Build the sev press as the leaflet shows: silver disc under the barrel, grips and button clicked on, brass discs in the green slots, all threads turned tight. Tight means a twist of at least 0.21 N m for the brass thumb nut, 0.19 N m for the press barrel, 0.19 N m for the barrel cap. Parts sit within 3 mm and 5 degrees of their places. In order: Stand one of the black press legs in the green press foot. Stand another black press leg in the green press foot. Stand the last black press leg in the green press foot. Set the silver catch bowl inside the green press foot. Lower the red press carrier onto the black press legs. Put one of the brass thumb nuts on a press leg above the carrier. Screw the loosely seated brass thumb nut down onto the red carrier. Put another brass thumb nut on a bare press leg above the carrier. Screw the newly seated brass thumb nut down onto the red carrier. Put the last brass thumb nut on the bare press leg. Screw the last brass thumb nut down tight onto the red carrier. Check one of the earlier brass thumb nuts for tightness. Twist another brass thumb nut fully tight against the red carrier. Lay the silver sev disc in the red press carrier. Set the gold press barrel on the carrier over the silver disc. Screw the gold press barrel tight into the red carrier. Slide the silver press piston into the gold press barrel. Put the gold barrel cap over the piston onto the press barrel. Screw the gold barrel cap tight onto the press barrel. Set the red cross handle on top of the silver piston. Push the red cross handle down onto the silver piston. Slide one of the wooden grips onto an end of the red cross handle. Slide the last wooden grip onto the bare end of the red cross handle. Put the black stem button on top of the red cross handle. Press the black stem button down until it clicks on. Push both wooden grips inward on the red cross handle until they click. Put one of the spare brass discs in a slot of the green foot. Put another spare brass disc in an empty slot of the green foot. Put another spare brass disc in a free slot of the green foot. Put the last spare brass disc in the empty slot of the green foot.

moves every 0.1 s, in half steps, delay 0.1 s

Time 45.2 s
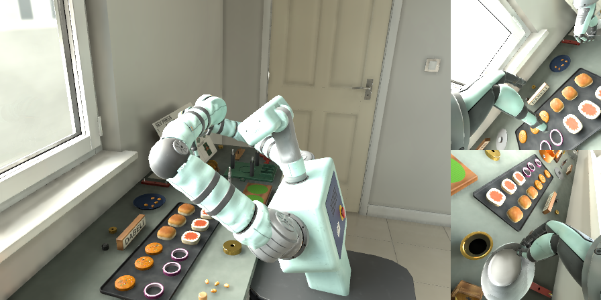C521 R471653596514595527457531415000t512534604i517544605m503544605e536625611 L473614522500600499592500462081t513510603i518411604m503410605e474579435

B498466431
B498469438
B498473445
B499477453
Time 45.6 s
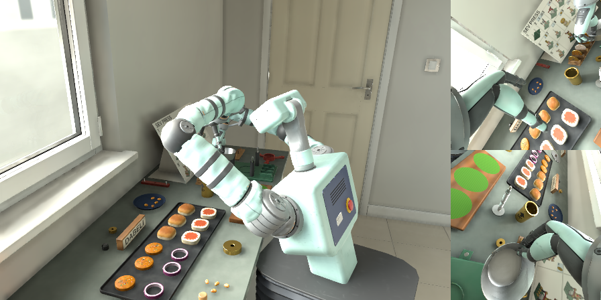C521 R507653631520595523439530427000t512534604i517544605m503544605e579625633 L492614558500600499582500442081t513510603i518411604m503410605e475579479

B500481462
L497498494 B500486472
B500492483
B500497493
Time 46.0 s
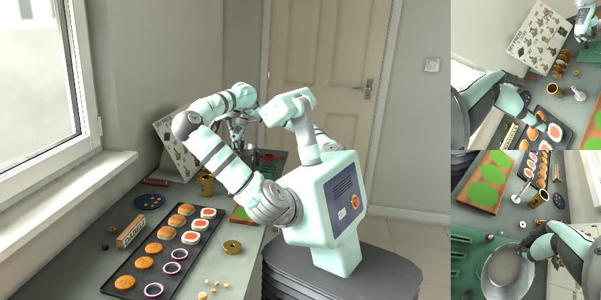C521 R523653643522595521432530433000t512534604i517544605m503544605e595625639 L502614572500600499576500435081t513510603i518411604m503410605e478579495

hold
hold
hold
hold
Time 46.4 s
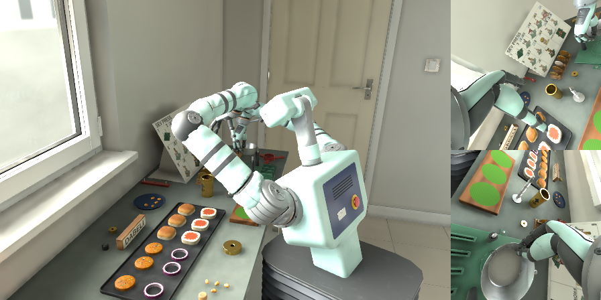C521 R523653643522595522432531433000t512534604i517544605m503544605e596625639 L502614572500600500576500435081t513510603i518411604m503410605e478579495

R501514499
R499532499
R499550501
R500558503
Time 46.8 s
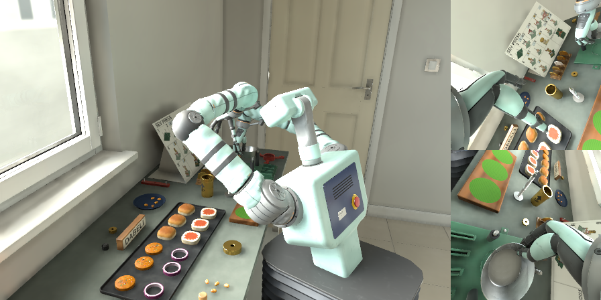C521 R523660644522595521432531433000t512534604i517544605m503544605e596629639 L502614572500600500576500435081t513510603i518411604m503410605e478579495

R500548503
R501528501
R501510499
hold
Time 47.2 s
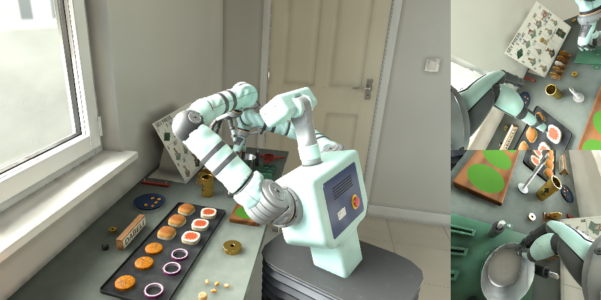C521 R523668645522595521432531433000t512534604i517544605m503544605e597634639 L502614572500600500576500435081t513510603i518411604m503410605e478579495

hold
Rt500515494
R500498497
R501506499501500499500
